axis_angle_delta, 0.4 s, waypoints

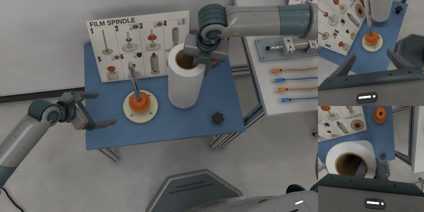R 560 -47 305, -2 -2 -100, -42 -91 3, 28. L 530 326 187, 24 -52 -82, -91 -42 0, 121. Camera 179 165 1096, 33 -5 -94, -19 -98 -1

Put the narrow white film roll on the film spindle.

right position: 0.0 0.1 9.6; rotation: 0.88 -0.48 -0.02 3.6; gripper: 1.0
left position: -0.1 0.0 8.8; rotation: 0.04 -0.96 0.29 0.1
